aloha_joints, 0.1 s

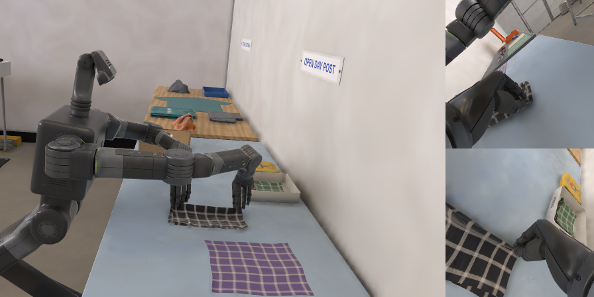R joints 96 -2 -89 36 108 -74 -55, 615 34 40, 0 -23 -97, 0 97 -23, 0, tips 14 40 125, 21 50 126, 4 50 126, -13 47 122, -28 49 109. L joints 75 51 -78 119 103 -42 -36, 380 35 40, 0 -32 -95, 0 95 -32, 0, tips 15 -38 125, 23 -50 126, 4 -49 125, -12 -47 121, -28 -49 109. Torso joints 201. Base. Camera 358 -1380 674, 12 95 -28, 99 -10 10
[1.302, 0.888, -1.358, 2.084, 1.799, -0.735, -0.628, 0.00, 0.015, -0.038, 0.125, 0.023, -0.050, 0.126, 0.004, -0.049, 0.125, -0.012, -0.047, 0.121, -0.028, -0.049, 0.109, 1.673, -0.027, -1.559, 0.632, 1.877, -1.297, -0.961, 0.00, 0.014, 0.040, 0.125, 0.021, 0.050, 0.126, 0.004, 0.050, 0.126, -0.013, 0.047, 0.122, -0.028, 0.049, 0.109, 0.201, 0.000, 0.000, 0.000]

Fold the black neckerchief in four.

[1.243, 0.932, -1.340, 2.071, 1.853, -0.727, -0.738, 0.00, 0.017, -0.056, 0.118, 0.020, -0.039, 0.121, 0.004, -0.045, 0.123, -0.012, -0.046, 0.121, -0.028, -0.049, 0.109, 1.653, -0.103, -1.561, 0.532, 1.864, -1.294, -0.989, 0.00, 0.017, 0.058, 0.118, 0.020, 0.039, 0.122, 0.004, 0.045, 0.123, -0.013, 0.047, 0.122, -0.028, 0.048, 0.109, 0.201, 0.000, 0.000, 0.000]
